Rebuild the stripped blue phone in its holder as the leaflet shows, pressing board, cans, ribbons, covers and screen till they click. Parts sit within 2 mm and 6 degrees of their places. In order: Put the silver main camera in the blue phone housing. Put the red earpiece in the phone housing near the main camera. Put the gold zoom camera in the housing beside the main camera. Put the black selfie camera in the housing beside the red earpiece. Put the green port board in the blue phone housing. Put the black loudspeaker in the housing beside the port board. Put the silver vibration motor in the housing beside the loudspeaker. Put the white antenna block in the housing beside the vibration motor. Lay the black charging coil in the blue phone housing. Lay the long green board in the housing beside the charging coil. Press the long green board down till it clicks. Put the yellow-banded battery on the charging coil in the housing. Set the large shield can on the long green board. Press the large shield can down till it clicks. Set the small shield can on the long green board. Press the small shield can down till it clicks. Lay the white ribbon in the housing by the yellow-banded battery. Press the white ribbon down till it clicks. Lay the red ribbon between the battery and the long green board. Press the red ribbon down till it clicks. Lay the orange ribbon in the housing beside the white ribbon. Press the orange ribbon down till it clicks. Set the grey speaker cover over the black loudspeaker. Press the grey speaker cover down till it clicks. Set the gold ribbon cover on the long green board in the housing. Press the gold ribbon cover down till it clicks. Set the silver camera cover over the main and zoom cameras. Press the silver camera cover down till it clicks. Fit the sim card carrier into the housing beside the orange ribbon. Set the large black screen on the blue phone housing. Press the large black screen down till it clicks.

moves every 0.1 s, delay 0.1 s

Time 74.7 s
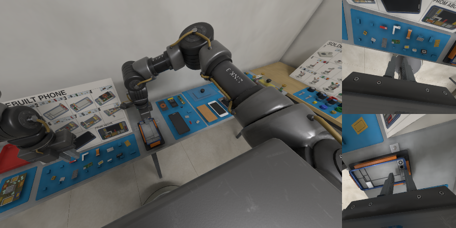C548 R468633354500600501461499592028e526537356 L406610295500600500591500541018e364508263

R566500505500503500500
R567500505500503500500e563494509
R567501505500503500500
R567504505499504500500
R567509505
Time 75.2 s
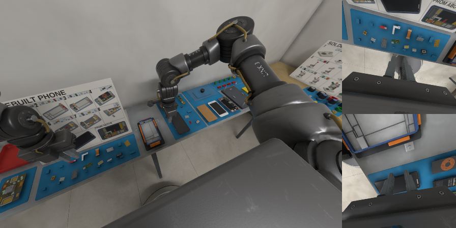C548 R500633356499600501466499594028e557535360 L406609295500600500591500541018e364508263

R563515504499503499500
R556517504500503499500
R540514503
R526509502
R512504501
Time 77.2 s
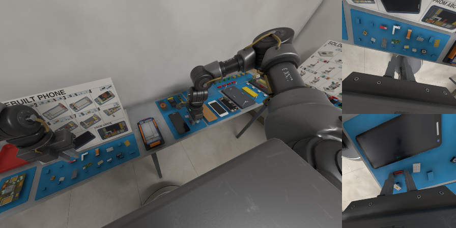C548 R528642358500600500470500595025e580541357 L406609295500600500591500541018e364508263

hold
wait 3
R499493500500501500500
R495486500500504500500
R482479499500512500500
R467478498500521500500
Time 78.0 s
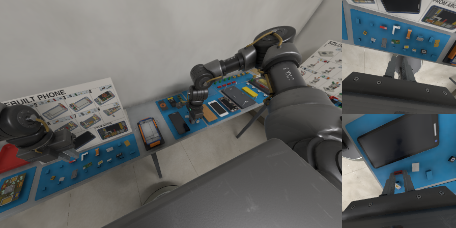C549 R527640358500600500472500596022e580540357 L406609295500600500591500541018e364508263

R450483498500531500500
R438492498500539500500
R431498497500543500500e433502506
R429500496500545500500e432504502
R429500496500546500500e432505497
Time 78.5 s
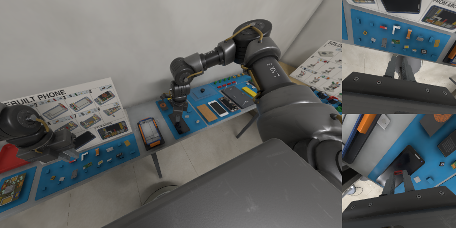C549 R500634357500600500531500595022e551537360 L406609295500600500591500541018e364508263

R430500496500546500500e434511493
R434500497501543500500e440511490
R441500497501538501500e447506487
R455500498501529501500e457498486
R470499499500520501500e471497489
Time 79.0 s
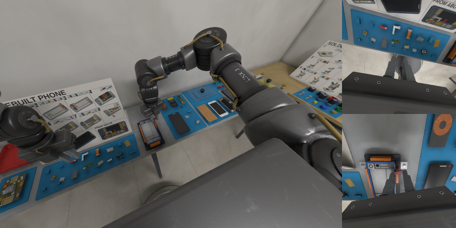C548 R468634356500600500585500552022e522541356 L406610295500600500591500541018e364508263

R487499500500510500500
R496500500
hold
hold
hold
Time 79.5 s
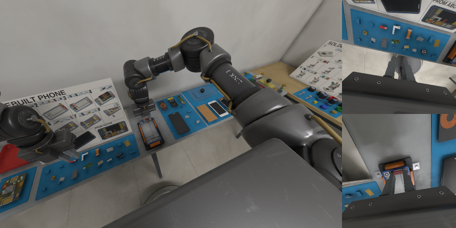C548 R463634356500600500591500541022e519540354 L406609295500600500591500541018e364508263

hold
R500501500
R500502501501499500500
R500505501
R500506500
R500506500
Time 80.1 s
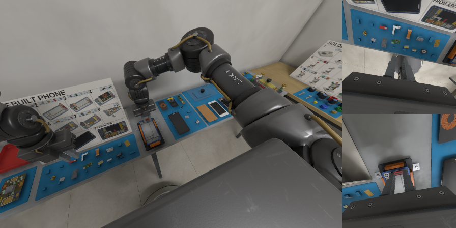C548 R463635356500600501591499542022e518541354 L406609295500600500591500541018e364508263

R500505500
R500505500499500500500
R500505500499500500497
hold
hold
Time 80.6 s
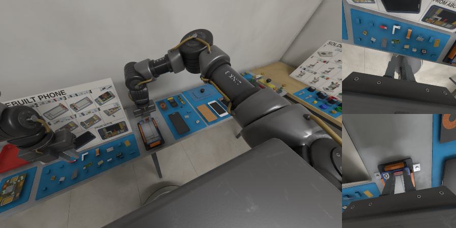C548 R463636356500600501591500541022e518542355 L406609295500600500591500541018e364508263

hold
hold
hold
R500503500
hold
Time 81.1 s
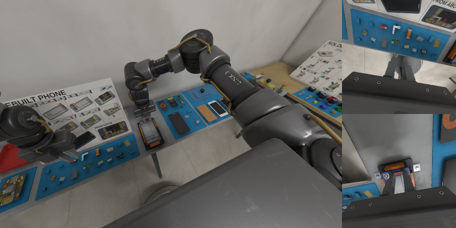C548 R463636356500600501591500541021e518542355 L406609295500600500591500541018e364508263

R499503500
R499503500499500500505
hold
hold
R500502500
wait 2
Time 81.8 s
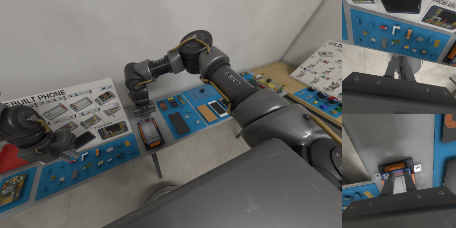C548 R463637356500600500591500541026e518542354 L406609295500600500591500541018e364508263

hold
hold
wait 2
R500494500 L494503498500502500500
R501486500500501500491 L486508496500504500500
R505472502500505500500 L472518491500509500500e474528483
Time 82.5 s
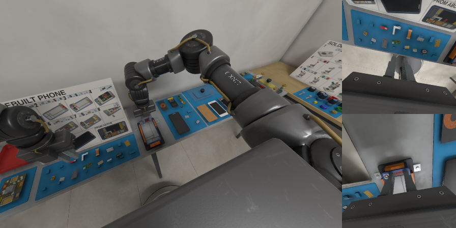C549 R463634356500600500591500541026e518541354 L404610294500600500592500539018e362510261

R510460504500510500500e515468500 L459528487500513500500e465541474
R520451509500519500500e524459499 L448539484500516500500e460554465
R528448511500527500500e531455498 L442546482500518500500e465551460
R535450514500534500500e537459498 L443547482500518500500e471548460
R537457514500536500500e536463496 L450541485500516501500e479541464
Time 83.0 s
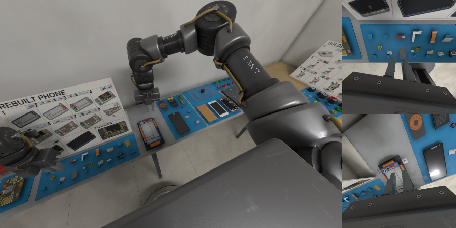C548 R473612360499600500600500508017e532523354 L380629288501600500599499513018e346532246

R538470515500537499500e535473497 L463531489500511501500
R538483515500536499500e534486500 L476520493501507501500
R538493516499536500500e535498504 L489509498
R538498516500536500500e534497502
R538500516500537500500e532496500
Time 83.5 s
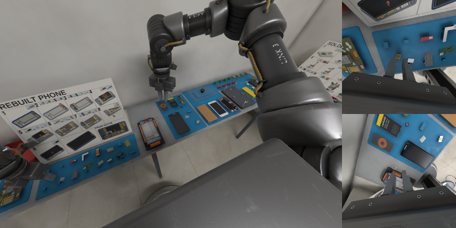C548 R491604367500600500586500448017e549516354 L369638284500600500600500502018e341541238

R537500515500536499500e531498500 L500499500
R535500514500534500500e531503501
R532500512500531500500
R524500509500523500500
R516500506500515499500
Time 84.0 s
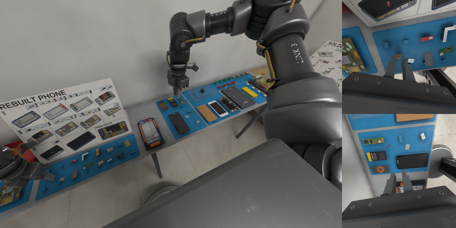C548 R506604373500600500550500413017e561516354 L369638284500600500600500502018e341541238

R507500503500507499500
hold
L500500500
hold
hold
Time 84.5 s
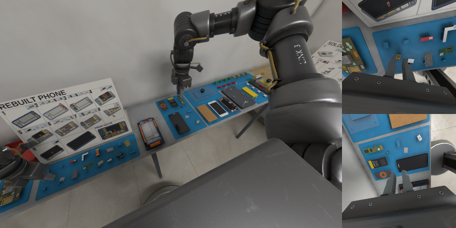C548 R509604374501600500541500409017e564517354 L369638284500600500600500502018e342541238

L499502499
L497506499
L497509499
L499510500e498510499
L500508500e499512500
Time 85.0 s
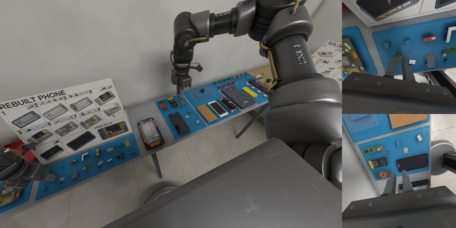C548 R509604374501600500541500409017e564517354 L368641284500600500600500502018e341543238

L500506499e499509499
Le500506500
L500501500
hold
hold
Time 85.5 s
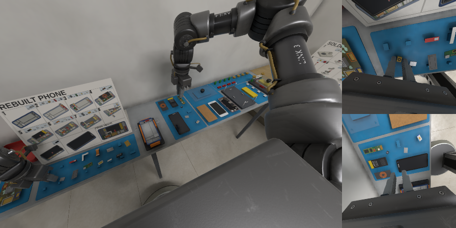C548 R509604374501600500541500409017e564517354 L368643284500600500600500502018e341546238

L500500500499500500492
hold
hold
L500500500500500500497
hold
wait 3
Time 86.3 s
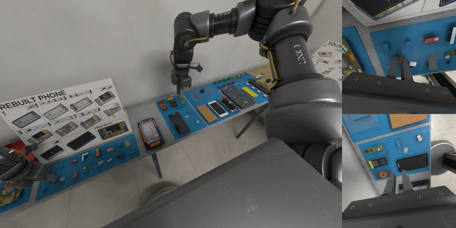C548 R509604374501600500541500409017e564517354 L368643284500600499600500502011e341546238

L501494500
L504488502
L512481508501499500500
L522477516500497500500
L535482524500496500500
L547489530500495500500
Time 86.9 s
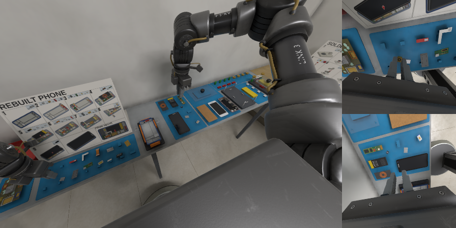C548 R509604374501600500541500409017e564517354 L374635288500600500600500505011e343541245

L554497531500494500500
L557499530500494500500e530494561
L559500530500494500500
L559499529500494500500
L558500529500494499500
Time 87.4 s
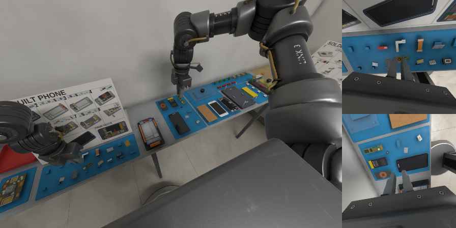C548 R509604374501600500541500409017e564517354 L398634301499600500599501513011e355538268

L558500528500494499500
L558500529500494499500e546499546
L558499530500494500500
L557500532501494500500
L557500533501494500500
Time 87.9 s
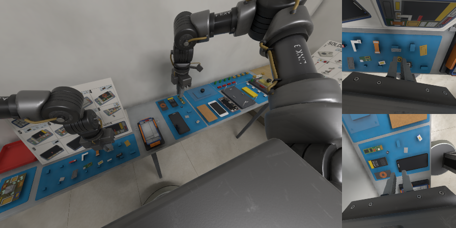C548 R509604374501600500541500409017e564517354 L426633315500600499597500523011e376538292

L554500535501494500500
L551500539500494500500
L546500545500494500500
L539500549500494499500
L526500552501494499500
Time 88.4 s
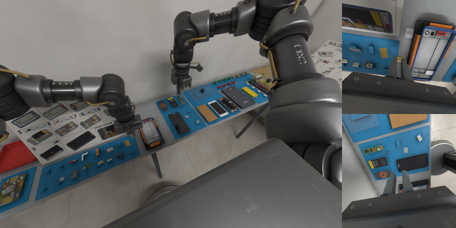C548 R509604374501600500541500409017e564517354 L454634335500600499594501534011e408542308

L512500549501495500500
L501499539501496500500
L496499525
L495499513
hold
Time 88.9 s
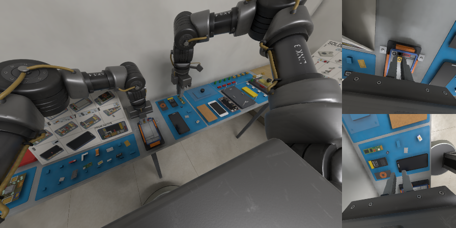C549 R509604374501600500541500409017e564517354 L459633353500600499591500541011e421544311

hold
hold
hold
L499501500
L498503499
L498505499500499500500
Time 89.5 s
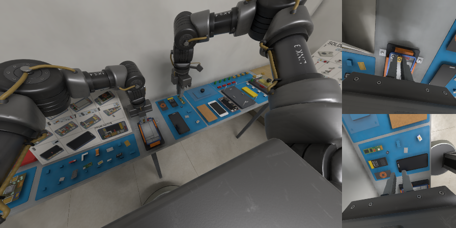C548 R509604374501600500541500409017e564517354 L459634354500600500592500540011e420544311

L499505499
L500505500
hold
L500503500
hold
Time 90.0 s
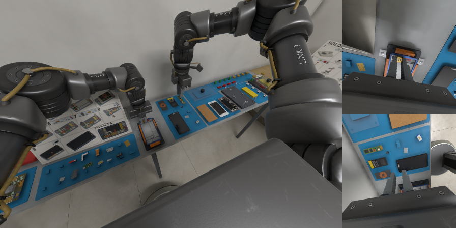C548 R509603374501600500541500409017e564517354 L458635354500600500591500541011e420545311

hold
hold
hold
L500504500
L501505499500500500500
hold
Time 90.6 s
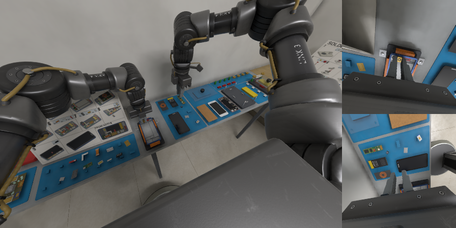C548 R509604374501600500541500409017e564517354 L458635354500600500591500541011e420545311

hold
hold
hold
hold
L501505499499500500500
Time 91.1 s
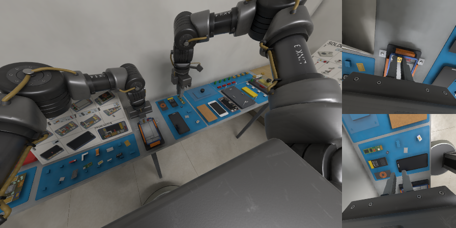C548 R509603374501600500541500409017e564517354 L458635354500600501591500541011e420545311

L502505499
hold
L502504499499500499505
hold
hold
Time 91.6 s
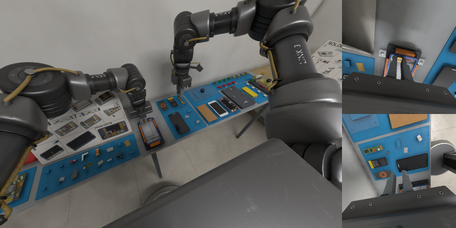C548 R509603374501600500541500409017e564517354 L458636354500600500591500542012e421545311

L501504500499500500500
hold
hold
hold
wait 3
R501506503500504500500 L500497500e498493499
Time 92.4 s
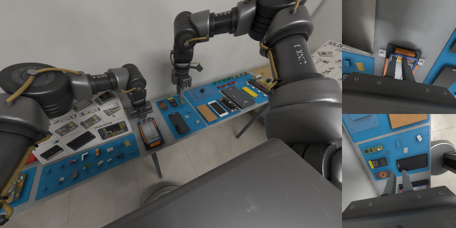C548 R509603374501600500541500409017e564517354 L459636354499600499591501542016e421545311

R502513507500509500500 L500490498
R505527513500518500500 L500476490
R507539517500526501500 L498466480500499499500e482468492
R509549521500532501500 L488465466500498500500e467465487
R509553523500534500500 L475472456500496500500e453471482
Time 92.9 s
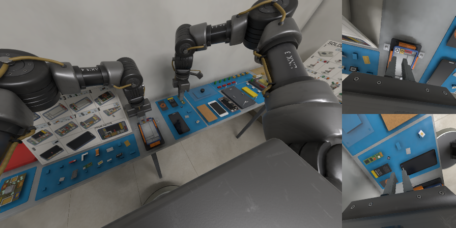C548 R511615379500600500516500401017e564524356 L458627349500600500590500543016e418538309

R508553523501534500500 L463483451500496500500e442483478
R507548520501530500500 L454493452499496499500e441491475
R505536515501523500500 L449498454499496500500e444487471
R504523510500515500500 L447500456499496500500e447485467
R502510505501508500500 L447500457500496500500e449488464
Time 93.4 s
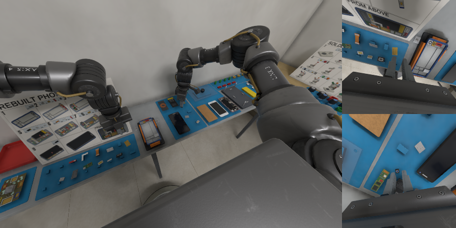C549 R515638389500600500466500406017e563542361 L436621325500600500587500549016e388527296

L446500457499496500500
L446500458499496500500
L446500459499496500500
L450500460500497500500
L457500464500497500500e465500455
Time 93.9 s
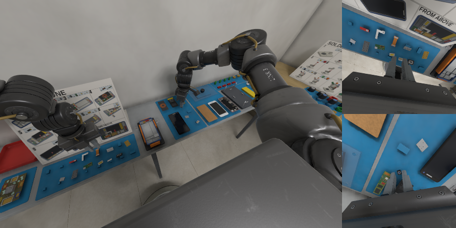C548 R516639390500600500463500407017e563543361 L410621305500600500584500554016e363527275

R500500500 L469500472
L481500482
L492500492499499501500
hold
R500500500
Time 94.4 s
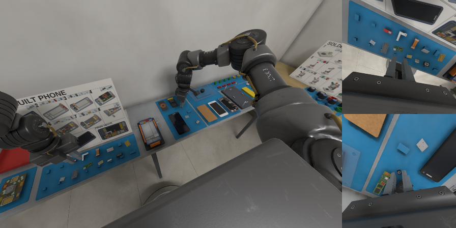C548 R516639390500600500463500407017e563543361 L400621297500600500583500556016e356527265

L500500500500500500500
hold
hold
hold
hold
R500502500500500500497
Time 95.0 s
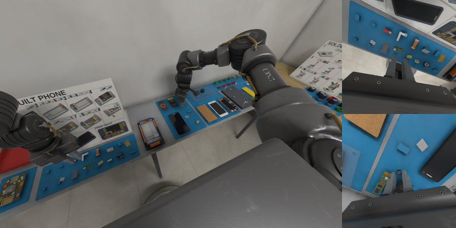C548 R516639390500600500463500407017e563543361 L400621297500600500583500556016e356527265

R500504500
R500507500
R500508500
R500507500
R500505500
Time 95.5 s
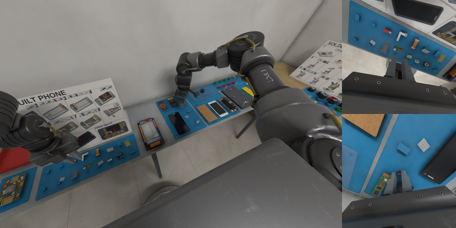C548 R516642390500600500463500407014e562545361 L400621297500600500583500556016e356527265

hold
hold
hold
R500500500500500500495
hold
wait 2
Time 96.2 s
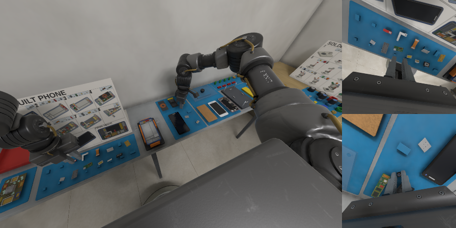C548 R516643390500600500463500407011e562546361 L400621297500600500583500556016e356527265

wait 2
R500494500
R499487499500499500500
R494479496500497501500
R487477491499494500500
R473483482499487500500e482485499
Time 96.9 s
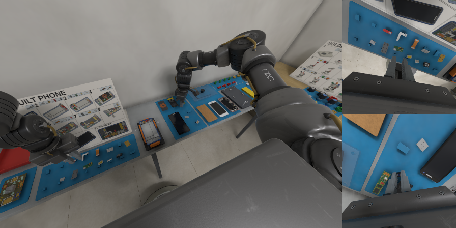C548 R515639389500600500465500406011e563543361 L400621297500600500583500556016e356527265

R460492473500480500500
R449498466500475500500
R443499463500473500500
R441500461500472500500e449497495
R441500461500472500500e445495491
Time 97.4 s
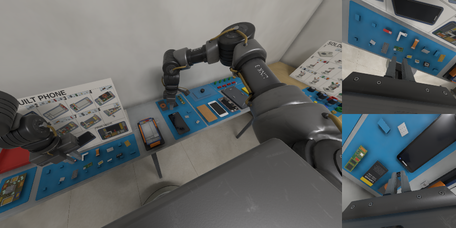C548 R492634375500600500501500400011e543539360 L400621297500600500583500556016e356527265

R445500464500473500500
R451500468500476500500
R463500475499482501500
R476500484499488501500
R489500493
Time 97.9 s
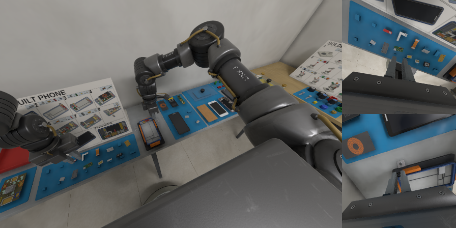C548 R470634361500600500538500407011e525537356 L401621297500600500583500556016e356527265

R496500497500498500500
hold
hold
hold
R500500501
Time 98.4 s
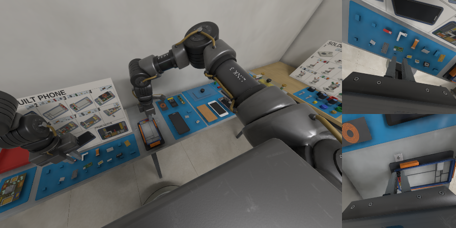C548 R467634359500600499543499410011e522538355 L400621297500600500583500556016e356527265

R499501501501501500500
R499502501
R499503500
R500502500
R500502500
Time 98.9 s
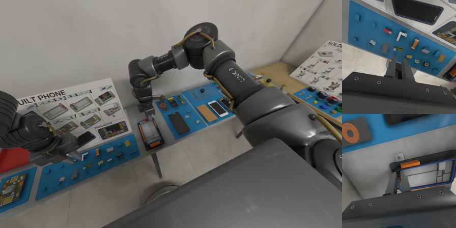C548 R466635359500600500542500409011e521538355 L400621297500600500583500556016e356527265

hold
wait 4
R501500500500500500504
hold
hold
hold
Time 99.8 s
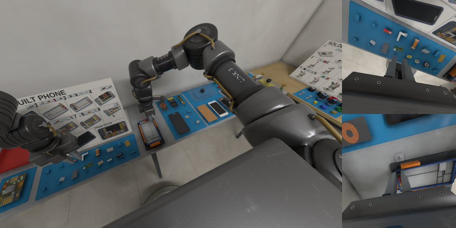C548 R467635359500600500542500409015e521538355 L400621297500600500583500556016e356527265

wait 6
R500494500 L499504499
R502488502500500500540 L497510499
R510476508500500500540 L495520498500501500500
R519468514500500500540 L493529498500502500500
R531467524500500500528e532474504 L492535498
